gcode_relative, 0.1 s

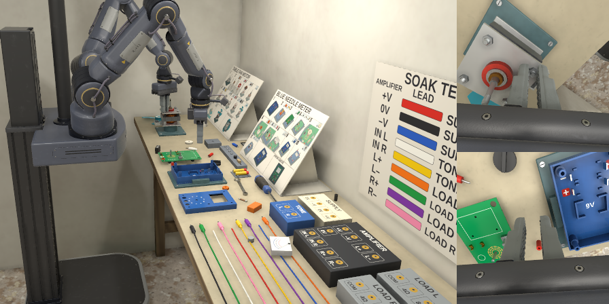R 433 -148 115, 0 0 -100, -21 -98 0, 16. L 378 292 117, 0 0 -100, -84 -54 0, 9. Base. Camera 44 -1730 646, 28 90 -34, 96 -29 3

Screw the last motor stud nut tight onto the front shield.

T2 G91 G1 X-0.2 Y-0.8 Z-0.2 A0.1 B0.1 C-11.8 S0.1
